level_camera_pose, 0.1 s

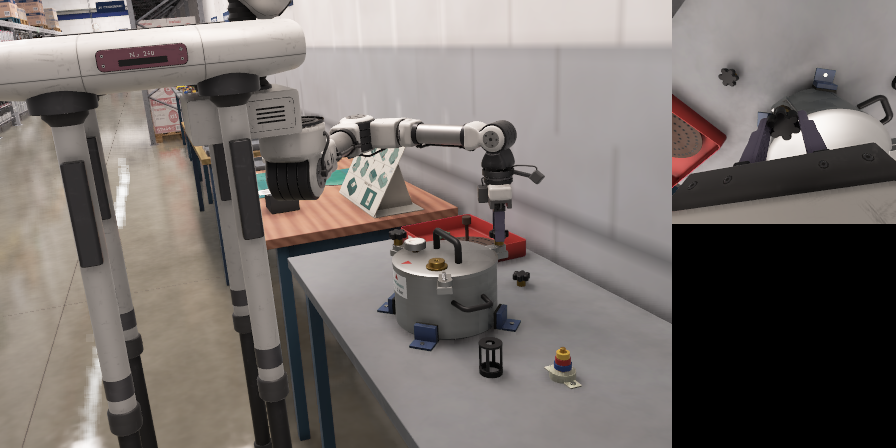R 334 478 1401, 0 100 0, -14 0 -99, 39. Base. Camera 660, -3 29 96, 100 9 0
R583619600500600500486500401039 B500500500

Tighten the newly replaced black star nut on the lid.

R584619600499600500485500401051
